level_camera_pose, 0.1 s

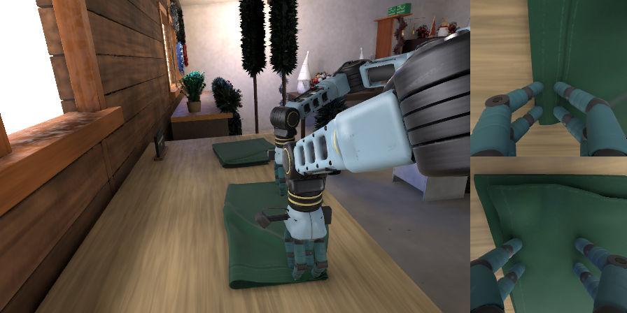R 137 393 867, 0 100 0, 2 0 -100, 67, tips 19 -42 131, 19 41 131, -19 41 131, -19 -42 131. L 109 391 479, -1 100 0, -9 0 100, 13, tips 19 14 131, 19 -15 131, -19 -15 131, -19 15 131. Base. Camera 412, -2 31 95, 100 6 0
R534598467500600500502500400067t500500500i500500500m500500500r500500500 L527598370499600500491500600013t500500500i500500500m500500500r500500500 B500500500

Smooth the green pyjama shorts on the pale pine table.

R536599468500600500502500400076t500496499i500505500m500505500r500495500 L527598370500600500491500600012t500501500r500499499
